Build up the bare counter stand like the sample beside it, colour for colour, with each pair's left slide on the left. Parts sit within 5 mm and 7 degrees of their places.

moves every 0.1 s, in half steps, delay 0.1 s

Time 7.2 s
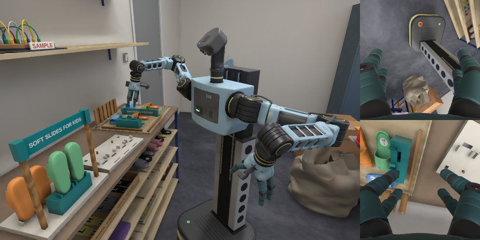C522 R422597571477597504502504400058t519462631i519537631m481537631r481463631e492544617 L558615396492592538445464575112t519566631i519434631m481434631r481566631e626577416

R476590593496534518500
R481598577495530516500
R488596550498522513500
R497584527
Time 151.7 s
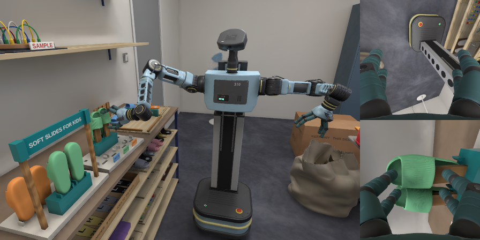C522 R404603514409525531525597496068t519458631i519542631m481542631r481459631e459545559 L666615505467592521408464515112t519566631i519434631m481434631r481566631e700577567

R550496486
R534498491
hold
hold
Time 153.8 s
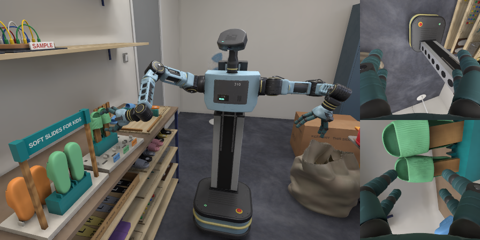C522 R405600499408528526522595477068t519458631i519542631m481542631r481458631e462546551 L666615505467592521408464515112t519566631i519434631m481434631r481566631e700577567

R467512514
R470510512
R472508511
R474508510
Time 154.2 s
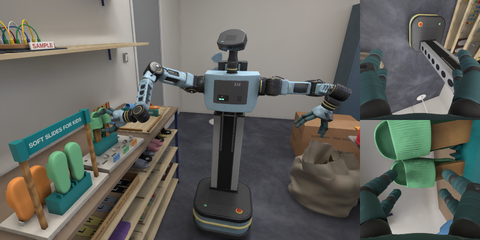C522 R400602501406526523521595477068t519458631i519542631m481542631r481458631e460548553 L666615505467592521408464515112t519566631i519434631m481434631r481566631e700577567

R475506509
R483504507
hold
R497500504
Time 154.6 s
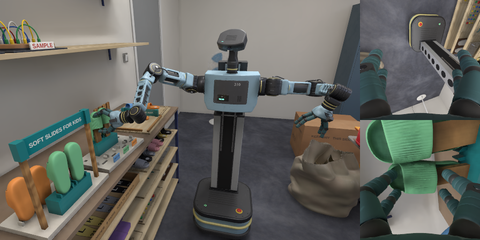C522 R396603502406526523521595478068t519458631i519542631m481542631r481458631e460549554 L666615505467592521408464515112t519566631i519434631m481434631r481566631e700577567

Rt500507500i500494500m500494500r500506500
Rt500513500i500488500m500488500r500512500
Rt500513500i500488500m500488500r500512500
Rt500512500i500488500m500488500r500512500
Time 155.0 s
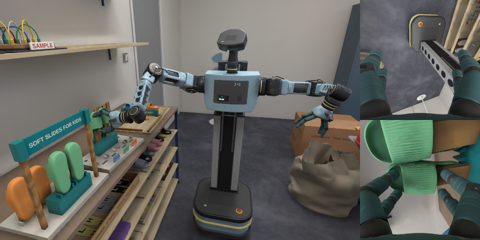C522 R395603502406526523521595478053t519466631i519535631m481535631r481465631e460549554 L666615505467592521408464515112t519566631i519434631m481434631r481566631e700577567

Rt500501500i500498500m500498500r500502500
Rt500502499i500496499m500496499r500504499
Rt500502499
R499500503
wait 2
R500494500503500501500
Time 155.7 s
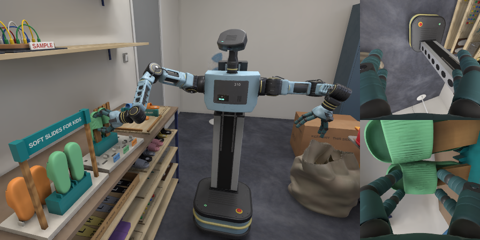C522 R395603502406526523521595478052t519466631i519534631m481534631r481465631e460549554 L666615505467592521408464515112t519566631i519434631m481434631r481566631e700577567

R501488497505502502500
R501484493510502501500
R503484489515504503500
R504484486520504503500
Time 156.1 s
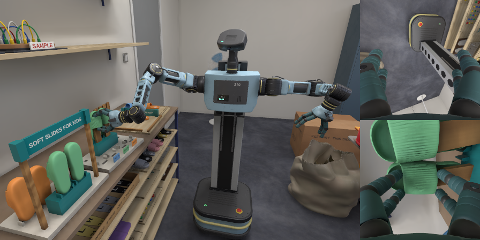C522 R395601501406525525520596481052t519466631i519534631m481534631r481466631e460549553 L666615505467592521408464515112t519566631i519434631m481434631r481566631e700577567

R506486485521504505500
R505490488517504502500
R502494492512502500500
R497504499504502495500
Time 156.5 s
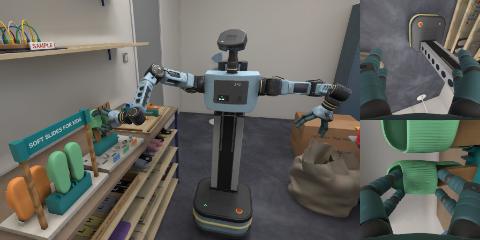C522 R396599499407520530518598492052t519466631i519534631m481534631r481466631e463550547 L666615505467592521408464515112t519566631i519434631m481434631r481566631e700577567

R495508503499500494500
R494512506496500493500
R495514507494500494500
R497514506
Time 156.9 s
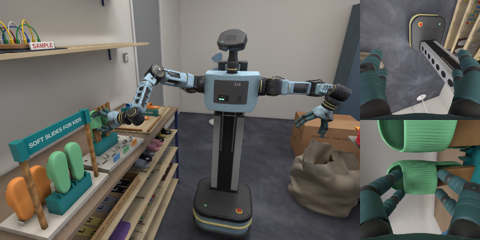C522 R395601499407524530522597491052t519466631i519534631m481534631r481466631e463550547 L666615505467592521408464515112t519566631i519434631m481434631r481566631e700577567

R498512505494500497500
R500508504
hold
hold
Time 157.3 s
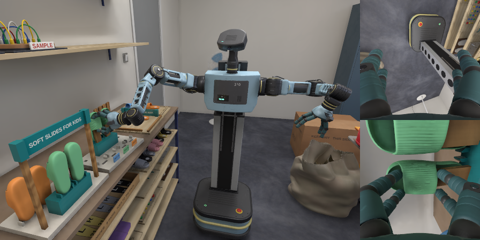C522 R395603499408526529523597488052t519466631i519534631m481534631r481465631e462551548 L666615505467592521408464515112t519566631i519434631m481434631r481566631e700577567

hold
R500502500
R499504498t500502500i500497500m500497500r500503500
Rt500501500i500499500m500499500r500501500
Rt500499500i500501500m500501500r500499500
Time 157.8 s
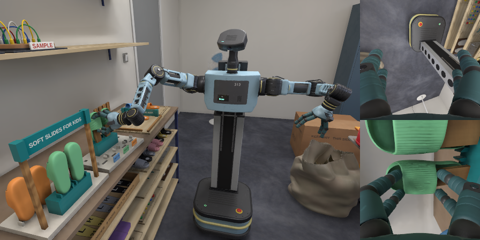C522 R395603499408525529523597488052t519465631i519534631m481534631r481465631e463551548 L666615505467592521408464515112t519566631i519434631m481434631r481566631e700577567

Rt500497500i500504500m500504500r500497500
Rt500496500i500506500m500506500r500496500
hold
Rt500498500r500497500
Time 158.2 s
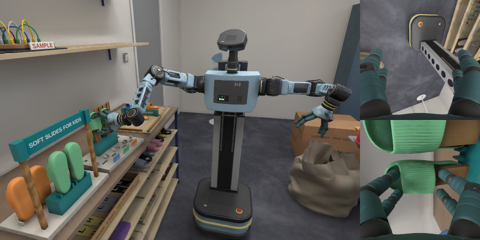C522 R395603499408526529523597488060t519461631i519537631m481537631r481461631e463551547 L666615505467592521408464515112t519566631i519434631m481434631r481566631e700577567

R499498503r500499500
hold
R501498502
R503498501
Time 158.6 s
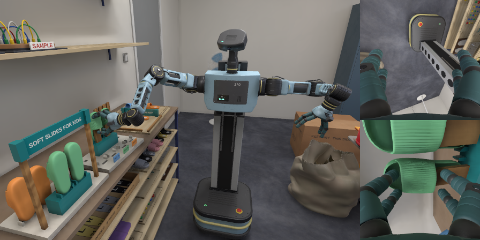C522 R395603499408526529523597488063t519460631i519539631m481539631r481460631e463551548 L666615505467592521408464515112t519566631i519434631m481434631r481566631e700577567

R504498500
R505498502t500498500i500503500m500503500r500498500
R507498501
R509500500
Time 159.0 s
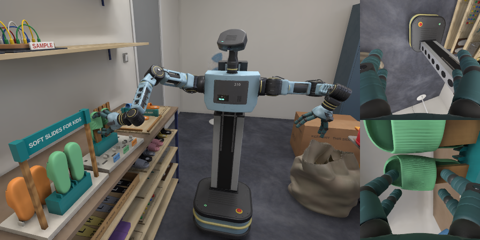C522 R396603499408526529523597488066t519459631i519541631m481541631r481459631e463551547 L666615505467592521408464515112t519566631i519434631m481434631r481566631e700577567

R520498496
R534498491
R547496486
R553496485
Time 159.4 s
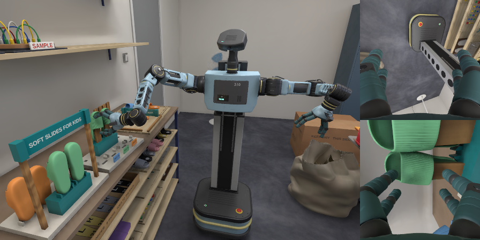C522 R399603498408526529523597488067t519459631i519542631m481542631r481458631e463550547 L666615505467592521408464515112t519566631i519434631m481434631r481566631e700577567

R542498489
hold
hold
hold
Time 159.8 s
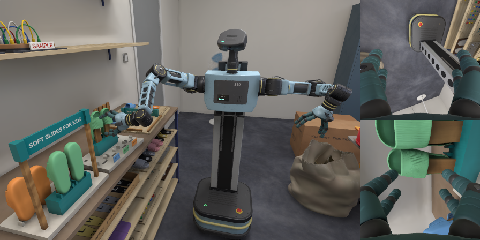C522 R406603495408526529523597488067t519459631i519542631m481542631r481458631e465549545 L666615505467592521408464515112t519566631i519434631m481434631r481566631e700577567

hold
R519482510490500503500
R533470518481500503500
R516474525478500505500
R488488527483500502500
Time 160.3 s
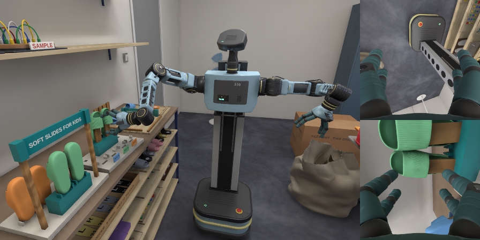C522 R408601496407526528522596484067t519459631i519542631m481542631r481458631e465547547 L666615505467592521408464515112t519566631i519434631m481434631r481566631e700577567

R475500521
hold
R493502504498500501500
hold
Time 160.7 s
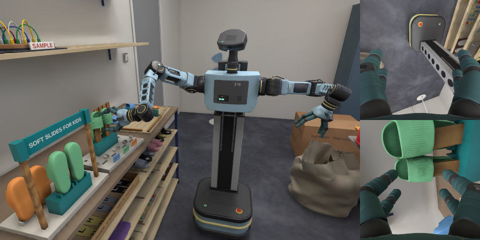C522 R406600500407527526521595477067t519458631i519542631m481542631r481458631e463546551 L666615505467592521408464515112t519566631i519434631m481434631r481566631e700577567

R502498504
hold
hold
R486504508497500499500
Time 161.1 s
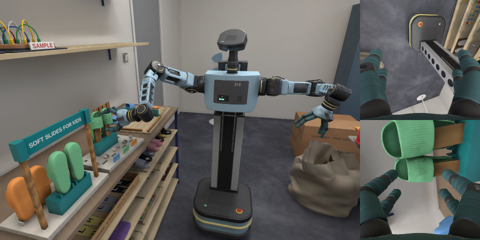C522 R406600500407526526521595477067t519458631i519542631m481542631r481458631e463546551 L666615505467592521408464515112t519566631i519434631m481434631r481566631e700577567

R474506512496502497500
R467508516496502497500
R467508516496500497500
R470508512
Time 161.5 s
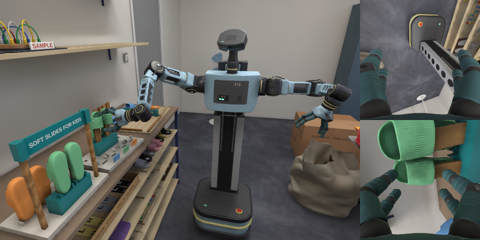C522 R403600501408528526521595476067t519458631i519542631m481542631r481458631e462546552 L666615505467592521408464515112t519566631i519434631m481434631r481566631e700577567

R472508511
R474508510
R474508510
hold
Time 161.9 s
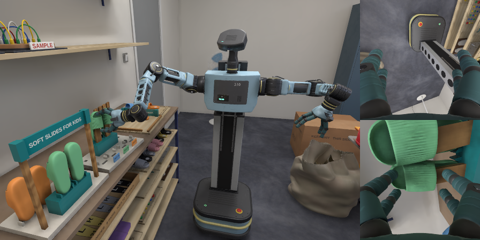C522 R398602503408529525522594475067t519458631i519542631m481542631r481458631e460548554 L666615505467592521408464515112t519566631i519434631m481434631r481566631e700577567

R489500504500500500500
R497498504
Rt500506500i500494500m500494500r500506500
Rt500512500i500488500m500488500r500512500
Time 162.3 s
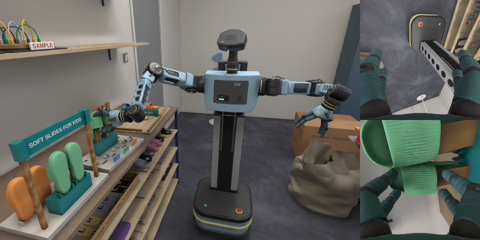C522 R396603503408529525522594475067t519458631i519542631m481542631r481458631e460548554 L666615505467592521408464515112t519566631i519434631m481434631r481566631e700577567

Rt500512500i500488500m500488500r500512500
Rt500512500i500488500m500488500r500512500
Rt500501500i500499500m500498500r500501500
Rt500502499i500496499m500496499r500503499
